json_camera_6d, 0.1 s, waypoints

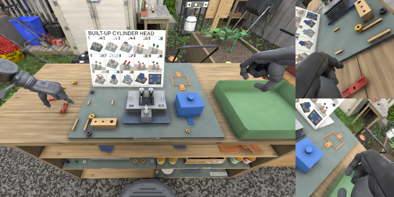R 327 -47 387, 1 68 73, -26 -71 66, 16, tips 18 25 106, 17 68 108, 6 43 74, -10 40 66, -22 39 59. L -428 25 594, 0 67 74, -98 16 -14, 64, tips 15 7 124, 15 -100 125, 6 -44 75, -10 -40 66, -21 -39 60. Base. Head 0 45. Camera 496, 0 -68 -73
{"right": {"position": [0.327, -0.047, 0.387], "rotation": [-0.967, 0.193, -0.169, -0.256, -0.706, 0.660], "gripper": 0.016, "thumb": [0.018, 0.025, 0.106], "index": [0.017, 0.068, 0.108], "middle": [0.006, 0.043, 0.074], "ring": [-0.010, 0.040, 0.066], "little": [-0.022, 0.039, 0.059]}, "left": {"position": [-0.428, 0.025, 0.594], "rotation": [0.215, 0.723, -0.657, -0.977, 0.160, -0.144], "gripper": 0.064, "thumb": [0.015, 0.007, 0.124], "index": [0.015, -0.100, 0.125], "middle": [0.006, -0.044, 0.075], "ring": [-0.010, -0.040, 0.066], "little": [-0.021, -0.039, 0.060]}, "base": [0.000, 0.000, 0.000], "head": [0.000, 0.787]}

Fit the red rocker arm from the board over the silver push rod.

{"right": {"position": [0.327, -0.047, 0.387], "rotation": [-0.965, 0.194, -0.179, -0.264, -0.702, 0.662], "gripper": 0.015, "thumb": [0.018, 0.025, 0.108], "index": [0.018, 0.068, 0.108], "middle": [0.006, 0.043, 0.074], "ring": [-0.010, 0.039, 0.066], "little": [-0.021, 0.039, 0.058]}, "left": {"position": [-0.428, 0.025, 0.592], "rotation": [0.215, 0.762, -0.611, -0.977, 0.161, -0.143], "gripper": 0.046, "thumb": [0.015, -0.007, 0.124], "index": [0.015, -0.090, 0.125], "middle": [0.006, -0.044, 0.074], "ring": [-0.010, -0.040, 0.067], "little": [-0.021, -0.039, 0.060]}, "base": [0.000, 0.000, 0.000], "head": [0.010, 0.787]}
